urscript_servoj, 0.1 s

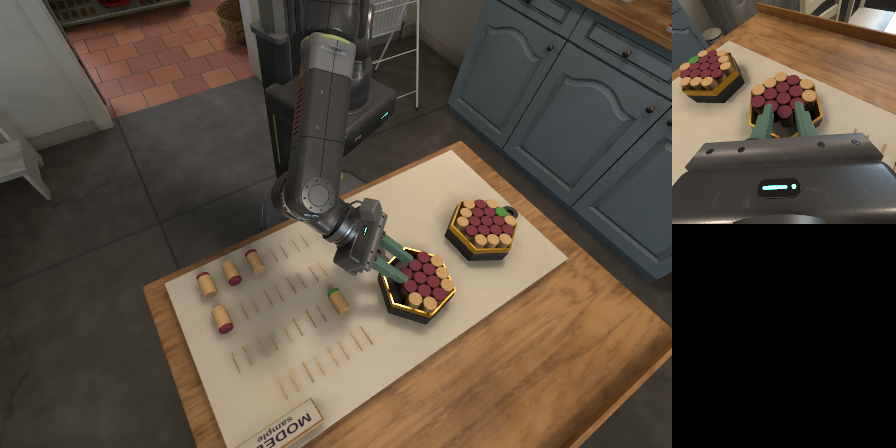R joints 57 50 76 67 63 64, 496 -388 83, 78 31 -55, 35 -94 -2, 30. Torso joints 472. Base. Camera 565 -695 632, -32 45 -83, 77 63 4
servoj([1.0013, 0.8710, 1.3292, 1.1739, 1.1006, 1.1224])
rq_move(185)
set_torso([0.472])
set_base([0.000, 0.000, 0.0000])

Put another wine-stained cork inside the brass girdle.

servoj([0.9793, 0.8158, 1.3262, 1.0104, 1.0456, 1.3312])
rq_move(171)
set_base([0.000, 0.000, -0.0002])
